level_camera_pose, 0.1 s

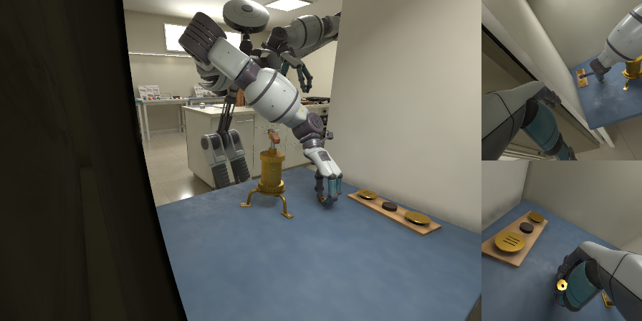R 286 377 713, -1 100 1, 28 1 -96, 22, tips 22 35 153, 34 76 154, 9 79 154. L 241 38 1155, 0 100 0, -72 0 69, 119, tips 21 13 152, 30 -130 154, 6 -130 154. Base. Camera 398, 0 33 95, 100 -1 0
R572594428499600501528501404022t500500500i500500500m500500500 L560509539500600500428500569119t500500500i500500500m500500500 B500500500

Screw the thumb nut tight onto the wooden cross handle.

R572594428499600500528501404005t501518495i499494498m500490497
